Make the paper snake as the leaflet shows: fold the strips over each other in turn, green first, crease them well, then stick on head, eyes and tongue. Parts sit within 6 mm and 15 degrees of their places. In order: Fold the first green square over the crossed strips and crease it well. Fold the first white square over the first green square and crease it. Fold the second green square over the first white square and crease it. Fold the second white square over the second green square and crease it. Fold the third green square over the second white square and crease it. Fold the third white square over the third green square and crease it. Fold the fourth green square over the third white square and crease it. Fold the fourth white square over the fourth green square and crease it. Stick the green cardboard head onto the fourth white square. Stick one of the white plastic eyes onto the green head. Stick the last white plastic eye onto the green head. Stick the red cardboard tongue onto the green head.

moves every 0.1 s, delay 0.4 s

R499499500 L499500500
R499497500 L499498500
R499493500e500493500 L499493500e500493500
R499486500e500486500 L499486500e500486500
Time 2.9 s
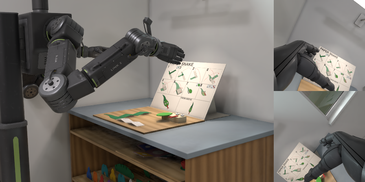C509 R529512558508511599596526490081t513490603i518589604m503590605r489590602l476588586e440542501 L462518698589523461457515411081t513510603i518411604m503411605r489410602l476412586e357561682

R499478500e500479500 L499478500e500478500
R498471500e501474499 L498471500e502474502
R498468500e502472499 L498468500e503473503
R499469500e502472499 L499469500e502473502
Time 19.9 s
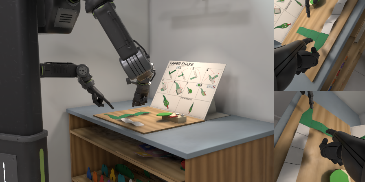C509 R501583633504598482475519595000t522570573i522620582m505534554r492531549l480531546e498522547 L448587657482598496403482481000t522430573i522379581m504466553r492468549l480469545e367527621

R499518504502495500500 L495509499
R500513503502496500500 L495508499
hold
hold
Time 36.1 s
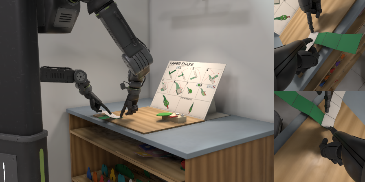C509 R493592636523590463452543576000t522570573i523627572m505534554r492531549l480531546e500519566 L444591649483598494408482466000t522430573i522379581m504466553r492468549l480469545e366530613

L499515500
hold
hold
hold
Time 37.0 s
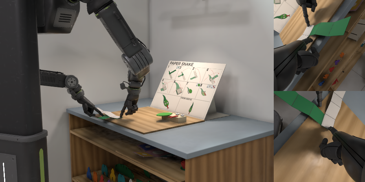C509 R493592636523590463452543576000t522570573i523627572m505534554r492531549l480531546e500520566 L438597648487599496406486468000t522430573i522379581m504466553r492468549l480469545e357530612

R498502500 L510493488499496502500
R496501502497500498500 L506486495498498503500
R497504502503499501500 L505481501498500504500
R498510501509498506500 L506480505498502505500
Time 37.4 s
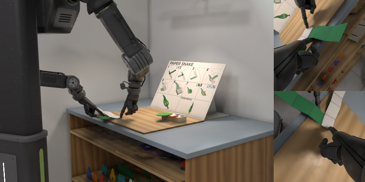C509 R493592636523590463452543576000t522570573i523627572m505534554r492531549l480531546e500520566 L440597644487599495408486463000t522430573i522379581m504466553r492468549l480469545e359530610

R500514499514497509500 L509482508497503506500e512495520
R501515498515497510500 L512485511497503507500e515492528
R501511498511498507500 L515490514497503507500e521490530
R500506499 L517494516497502506500e526488530
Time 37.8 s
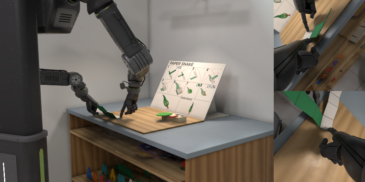C509 R492592638521592466450540577000t522570573i522625576m505534554r492531549l480531546e500520566 L443592643484598493410483461000t522430573i521380582m504466553r492468549l480469545e361531608

R499501500 L517498516497502506500e527487527
R498497501 L514501515498502506500e526487524
R497494501 L510501511498503506500
R498492500500501499500 L504500506498503505500
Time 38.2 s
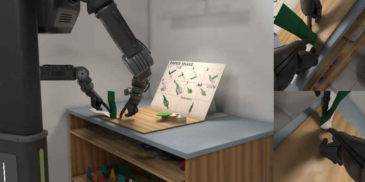C509 R492596638512597481445522580000t522570573i522624577m505534554r492531549l480531546e500521560 L446588646477597491410475464000t522430573i522380582m504466553r492468549l480469545e366529615

R501492491500508499500 L499501502498503504500
R504492483500514500500 L495504499499502504500
R501494480500515500500 L492505496499502503500
R496495482500513500500 L490505494499502503500e495499504
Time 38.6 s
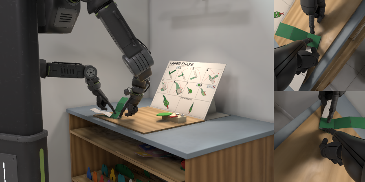C509 R492595639511598483445520581000t522570573i522621580m505534554r492531549l480531546e500520560 L451588651469594489411467468000t522430573i522380582m504466553r492468549l480469545e375525623

R492496486500510500500 L491503494e494498507
R490496488500509500500 L493503496499501502500e496497508
R488496488500508500500 L492506496
R488496488500508500500 L489511496
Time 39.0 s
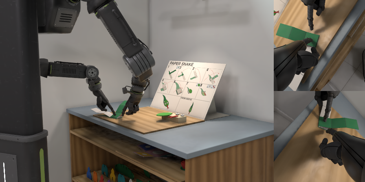C509 R492593634509598482456520587000t522570573i522620581m505534554r492531549l480531546e501520554 L450589651464593488412463471000t522430573i522379581m504466553r492468549l480469545e377524624

R489496488500508500500 L486514495500500501500
R488496489500508500500 L485516494
R484498496500509500500 L487514495
R479501505500510500500
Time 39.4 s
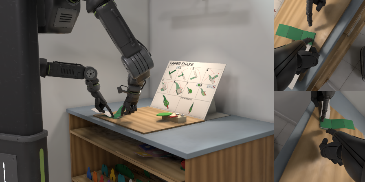C509 R489591630507598481466520592000t522570573i522620581m505534554r492531549l480531546e500521547 L448591650463592488412461473000t522430573i522377579m504466553r492468549l480469545e375523626

R477505511500510500500
R477507512500510500500
R484508507
R491509500500504500500
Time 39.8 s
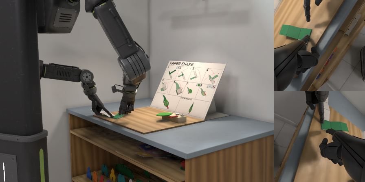C509 R484591627505598480475520595000t522570573i522620581m505534554r492531549l480531546e497523543 L444594648465593489411463472000t522430573i522370567m504466553r492468549l480469545e371525625

R497510496
R499510495
R500507496
hold
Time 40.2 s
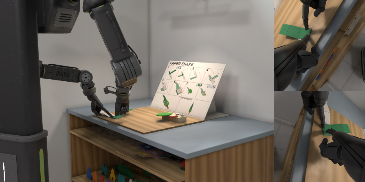C509 R478593630503598480485520597000t522570573i522620581m505534554r492531549l480531546e490526546 L444594648466593489411464472000t522430573i523370566m504466553r492468549l480469545e370525625

hold
hold
hold
hold
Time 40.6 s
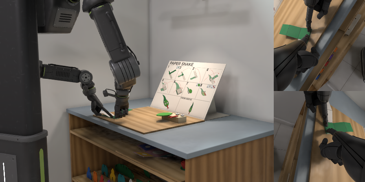C509 R478596629503598481485520597000t522570573i522622579m505534554r492531549l480531546e489527545 L444594648466593489411464472000t522430573i522370566m504466553r492468549l480469545e370525625

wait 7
L496506499
L496507498
L496508498
hold
hold
R500502500 L496506499
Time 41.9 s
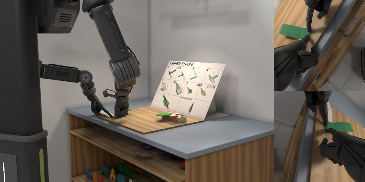C509 R478596629503598481485519597000t522570573i523623578m505534554r492531549l480531546e489527545 L444594648466593489411464472000t522430573i523370566m504466553r492468549l480469545e370525625

hold
hold
hold
hold
hold
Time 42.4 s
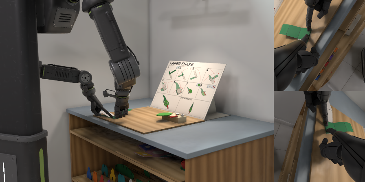C509 R478596629503598481485519597000t522570573i523623578m505534554r492531549l480531546e489527545 L444595648467594489411465472000t522430573i523369565m504466553r492468549l480469545e370525625

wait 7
L498505499
L502500500
L507494502
L512489504
L513486503499499504500
L506488498501493501500
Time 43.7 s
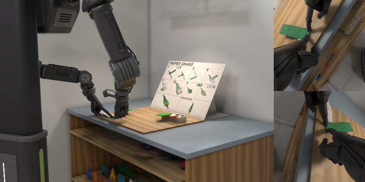C509 R478596629503598481485519597000t522570573i523623578m505534554r492531549l480531546e489527545 L444594648466594489411465472000t522430573i523370566m504466553r492468549l480469545e370525625

R500502499498500499500 L496491492503487497500
L484495488505482493500
L476499488506480491500
L473504491506480490500
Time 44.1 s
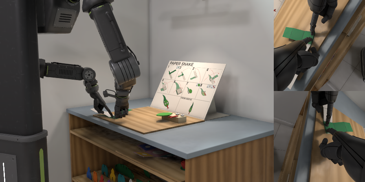C509 R478596629502598481485519597000t522570573i523623578m505534554r492531549l480531546e489527545 L447591649464593488412462472000t522430573i522378579m504466553r492468549l480469545e373524626

L475509494506480490500
L482514497507480490500
L490517498506480491500
L499514502505486494500
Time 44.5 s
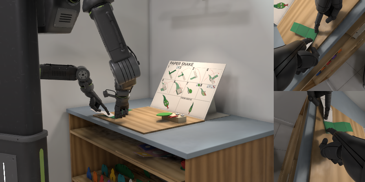C509 R478596629503598481485519597000t522570573i523623578m505534554r492531549l480531546e489527545 L443589646474596487417471453000t522430573i522379581m504466553r492468549l480469545e366527621

L504508506
L507503510
L508500511
L507495508499500501500
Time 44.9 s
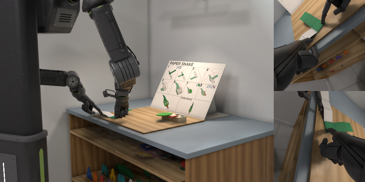C509 R478596629503598481485519597000t522570573i523623578m505534554r492531549l480531546e489527545 L438594645488599489428483433000t522430573i522379581m504466553r492468549l480469545e357530612

L505489504498501502500
L505484500497504503500
L508482497496506504500e506496514
L513483496495508505500
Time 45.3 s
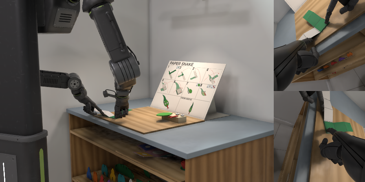C509 R478596629503598481485519597000t522570573i523623578m505534554r492531549l480531546e489527545 L441595648490599490430486430000t522430573i522379581m504466553r492468549l480469545e360530611

L517486496495508505500
L521490497495509505500
R500501498 L523494497495509505500
R500499499 L521498498496510505500
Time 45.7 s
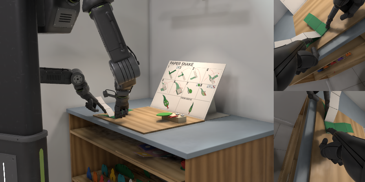C509 R478596629503598481485519597000t522570573i523623578m505534554r492531549l480531546e489527545 L442591649486598488428482433000t522430573i522380582m504466553r492468549l480469545e362529614

R499497500 L517501499496510505500
R499494502 L510501501497509505500
R498492501 L503501503497509504500
R496491492 L496502503497509504500
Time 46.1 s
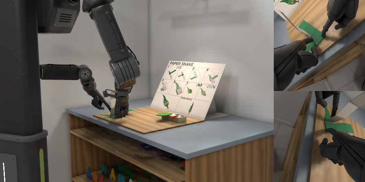C509 R478596629503598481485519597000t522570573i523623577m505534554r492531549l480531546e489527545 L449587647478596484423472443000t522430573i522380582m504466553r492468549l480469545e369528618

R493490483 L490504504498509504500
R495488480500498500500 L485505504498508503500e494495513
R500486484500496500500 L483504504499507503500e489494516
R504485488500494500500 L486502504499505502500e492494514
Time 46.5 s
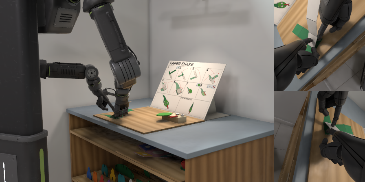C509 R478594630503598480485520597000t522570573i522620581m505534554r492531549l480531546e489527545 L453588648470594483419466453000t522430573i522379581m504466553r492468549l480469545e376526622

R505486490500493500500 L490503502499503502500e496497508
R505489492500493500500 L492506500
R504492494499494500500 L489512496499500501500
R502495497 L486516493
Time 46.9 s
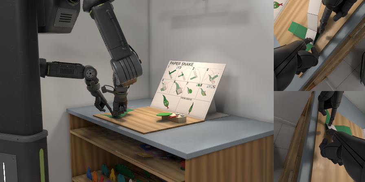C509 R477590624504598480483520596000t522570573i522620581m505534554r492531549l480531546e490525540 L448589649465592484416462461000t522430573i522379581m504466553r492468549l480469545e374524626

R501497499500498500500 L484519493
L487516494
hold
hold
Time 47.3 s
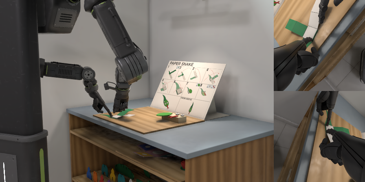C509 R479586622505598480476521595000t522570573i522620581m505534554r492531549l480531546e495523537 L446591649464592484416461463000t522430573i523375576m504466553r492468549l480469545e372523627

R500500500 L496507498
hold
hold
hold
